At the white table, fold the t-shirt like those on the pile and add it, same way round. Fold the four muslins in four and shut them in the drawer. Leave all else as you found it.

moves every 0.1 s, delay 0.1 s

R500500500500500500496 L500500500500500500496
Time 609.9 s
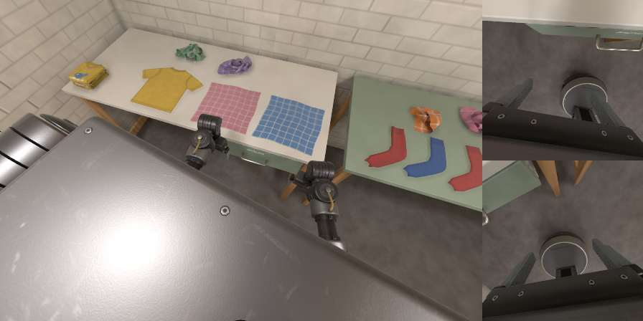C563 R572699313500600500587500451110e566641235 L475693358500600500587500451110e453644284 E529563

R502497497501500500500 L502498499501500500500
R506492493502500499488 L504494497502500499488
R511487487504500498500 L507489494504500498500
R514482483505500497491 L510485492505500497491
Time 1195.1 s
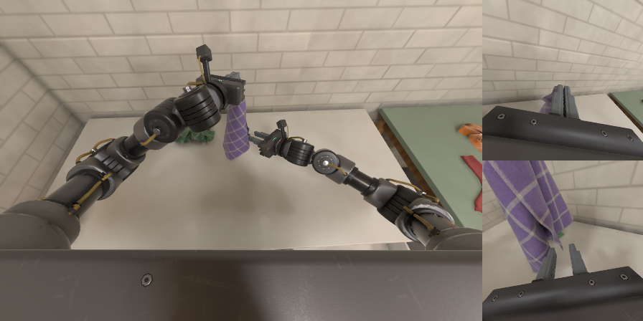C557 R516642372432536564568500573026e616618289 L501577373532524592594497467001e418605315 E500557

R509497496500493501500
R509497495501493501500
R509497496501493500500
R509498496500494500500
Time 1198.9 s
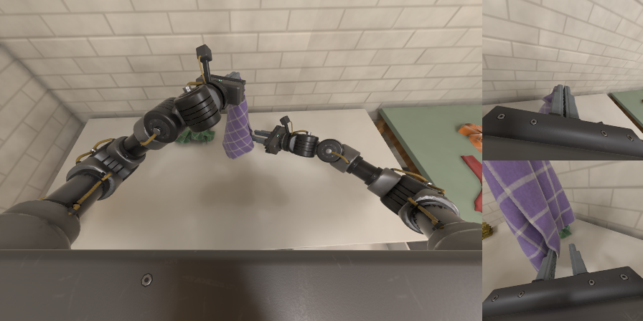C557 R516644375421534551554500584026e615614294 L501577373532524592594497467001e418605315 E500557

R499500500
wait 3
R499500499500500500495
R499499498499500500490
R499499498
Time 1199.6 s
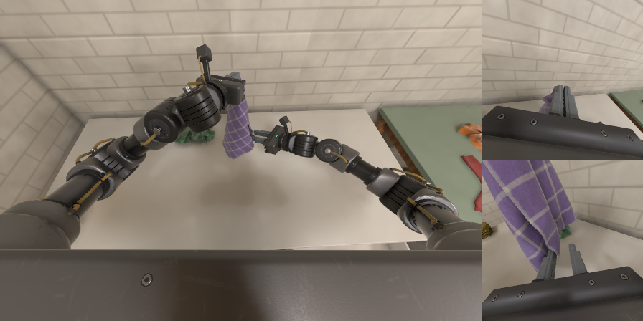C557 R516644375421534550554500584016e615614294 L501577373532524592594497467001e418605315 E500557

R499499499500501500495
R499500499
R498500498500500500497
hold
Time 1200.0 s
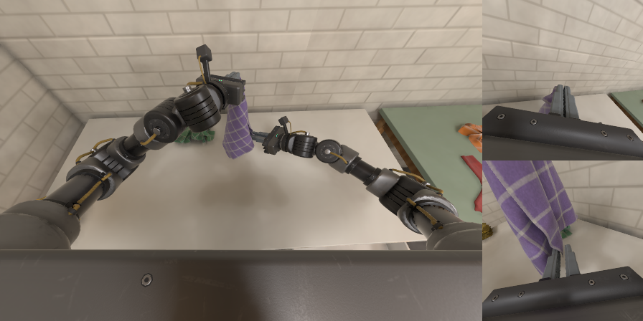C557 R515644374421534551554500584005e615615294 L501577373532524592594497467001e418605315 E500557

R499499499500500500495
R499499499
R499499499
R499500499
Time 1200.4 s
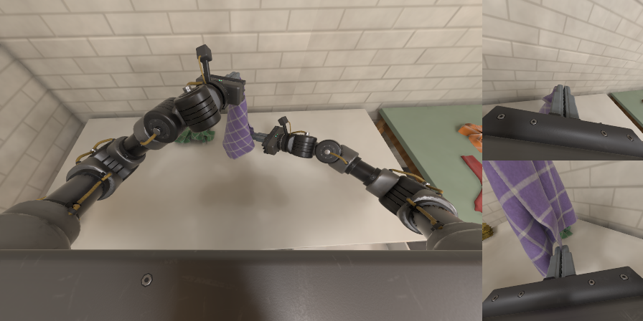C557 R515643374421534551554500584002e615615294 L501577373532524592594497467001e418605315 E500557

hold
hold
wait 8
R502498499501500498500 L497500498500499500500
R504496498503500495500 L493501497e504511493
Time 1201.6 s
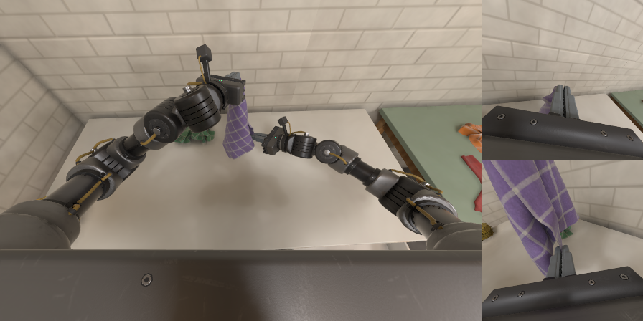C557 R515643373421534551554500584002e615614294 L501577373532524592595497468001e417604315 E500557

R506494496504501493500 L490501496499499500500e507518489
R507493496505501491500 L488502495499498500500e505518487
R509491496506501489500 L487501494499498500500e499511490
R510490496507501489500 L485502495499498501500e497511490
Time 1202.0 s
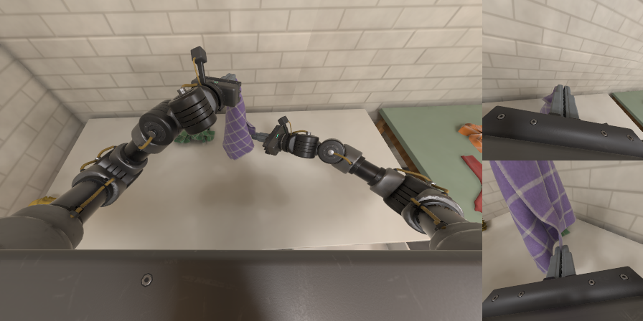C557 R517641372425538553555491583002e617613294 L497578372531525592595496469001e419610311 E500557

R510490497507501489500 L485503496499497501500e496509491
R509490498506502488500 L485503496499497500500e495507493
R509489498506502488500 L486503497499497500500e494505493
R509489499507501488500 L486504497499498500500
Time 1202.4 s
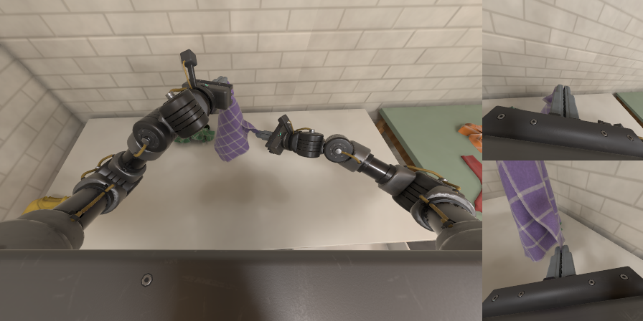C557 R521637371433545559553474581002e621609295 L491579370527526592596496473001e418614307 E500557

R510489499507501489500 L486504498499498500500
R509488499507501489500 L487505498499497500500
R509488500507502488500 L487505499
R509488500506502488500e504488509 L488506499499498501500
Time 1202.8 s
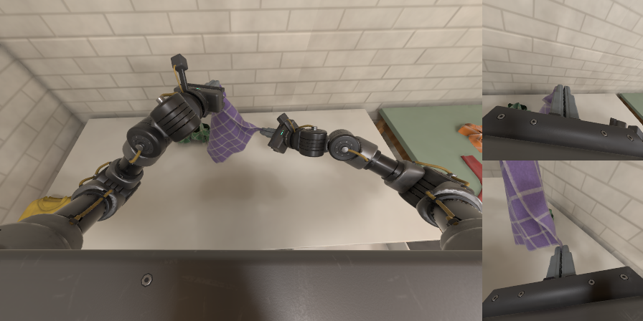C557 R525632370443550565548456576002e623605297 L485581369524528593597496477001e414616304 E500557

R509486500506501488500 L488507499499497501500e490501496
R509486500507501488500 L489507498499497500500e486496498
R508486500507501489500 L489507499499497500500e485496497
R506485499507502489500 L489508498e488499495
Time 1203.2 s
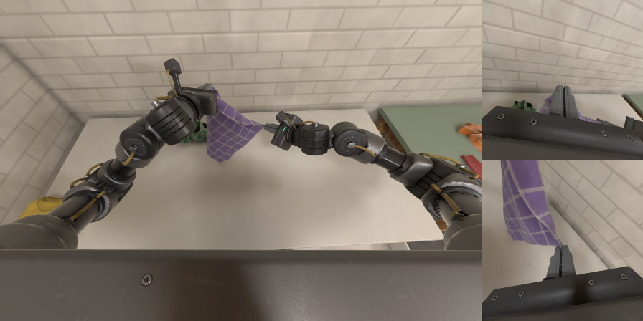C557 R529626370453552571541441570002e624600300 L480584368520529593598496480001e410616302 E500557

R506484499506502488500 L489508498499498500500
R506484499506502488500 L490509498499498500500
R506484500506501489500 L491510499499497501500
R505484500507501488500 L491510499499497501500
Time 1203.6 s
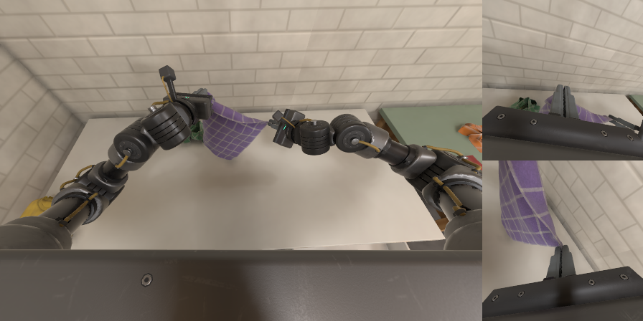C557 R532620370463552577532429563002e623595305 L476588367518531594598496483001e404614301 E500557

R505484500507502488500 L493510499499498500500
R503484499506502488500 L494510499499498500500
R502484499506501489500 L494511499498498500500
R501484500506501489500e472464533 L494511499498498500500
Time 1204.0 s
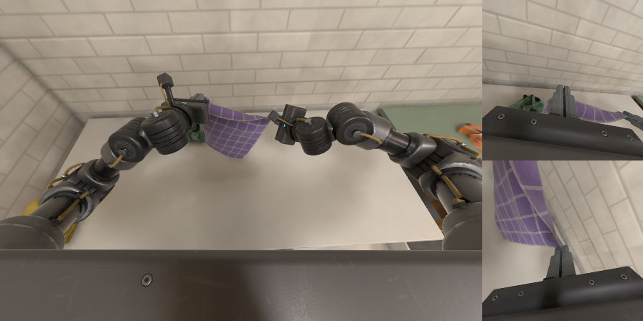C557 R533614370472550582522420556002e619590310 L473591367514532594599496486001e400612301 E500557

R498487499505501491500e468445540 L495510499499498500500
R499488501504501493500e467427538 L496507499
R497492500502501494500e461413533 L497507499499499500500e494492503
R502492501502501493500e449400526 L498507499499499500500e496494502
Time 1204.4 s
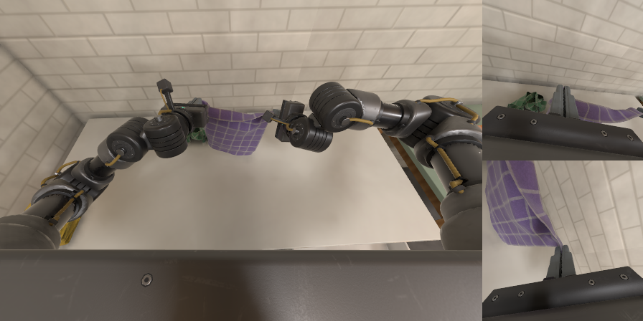C557 R533607369479545587511413548002e604561327 L471595367512533594599496489001e397610301 E500557

R505489501503502492500e430395517 L497506499499498501500
R506488501504503491500e416408506 L497509499
R505486501504503492500e418431496 L498508499499499500500
R503489501503502493500e434455490 L498507499
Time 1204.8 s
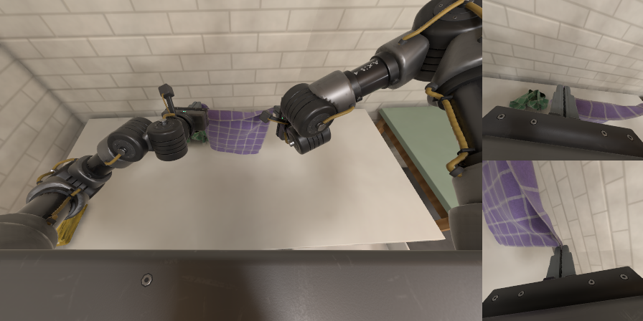C557 R534603369485542589502410543002e574525331 L470599366510534593600497491001e396607302 E500557

R502493501502502495500e457476492 L499505499500499500500
Re479490496
hold
hold
